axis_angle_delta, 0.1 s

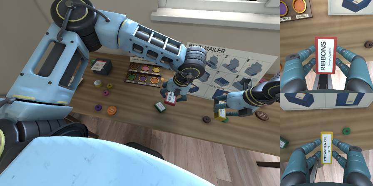R 416 -258 152, 21 0 -98, -1 -100 0, 24, tips 18 -19 131, 19 21 131, -19 21 131, -19 -20 131. L 413 -38 152, 19 0 -98, -1 -100 0, 46, tips 18 30 131, 19 -33 131, -19 -34 131, -19 29 131. Base. Head 20 55. Camera 120 24 535, 53 20 -82, 35 -94 0

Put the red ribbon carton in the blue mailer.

right position: 0.0 0.0 0.0; gripper: 1.0; thumb: 0.0 1.0 -0.3; index: 0.0 -1.5 -0.5; middle: 0.0 -1.3 -0.5; ring: 0.0 1.3 -0.4
left position: 0.0 0.0 0.0; gripper: 3.2; thumb: 0.0 -0.6 -0.1; index: 0.0 1.5 -0.3; middle: 0.0 0.9 -0.1; ring: 0.0 -1.1 -0.2
base: 0.4 -4.1 0.1
